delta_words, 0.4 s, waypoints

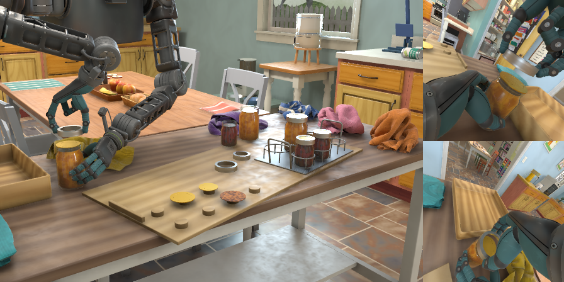R -373 330 1164, 1 100 0, -100 1 9, 62, tips 15 8 124, 23 85 125, 6 86 125, -10 43 56. L -379 448 1170, -81 45 -38, -42 2 91, 67, tips 15 -7 124, 21 -88 126, 4 -88 126, -13 -86 122. Base. Camera 496, 0 30 95, 100 -1 0

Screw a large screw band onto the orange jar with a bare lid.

R left 10 down 13 away 4 ccw 10 tipleft 1 close 15t501523497i499488499m500489498r500500500 L right 0 tipaway 0 close 15t502465494i500520499m501511499r500506500 B500500500
